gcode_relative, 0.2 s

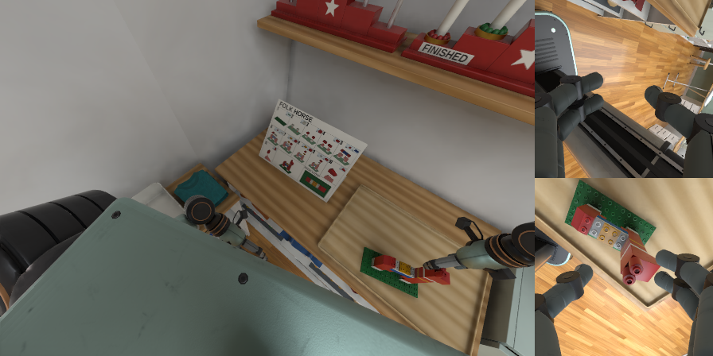R 367 -382 223, -1 -4 -100, 51 -86 3, 60, tips 0 -39 146, 12 38 147, -12 38 147. L 199 93 154, -10 -72 -68, -3 -68 73, 39, tips 0 29 146, 12 -28 147, -12 -28 147. Base. Camera 127 27 751, 49 21 -85, 39 -92 0

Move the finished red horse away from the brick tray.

T1 G91 G1 X-2.0 Y0.3 Z0.8 A0.0 B-0.1 C0.0 S60.1
T2 G91 G1 X-2.2 Y-0.1 Z0.5 A0.0 B-0.1 C0.0 S39.2
M100 (base) -41.7 -5.6 4.7
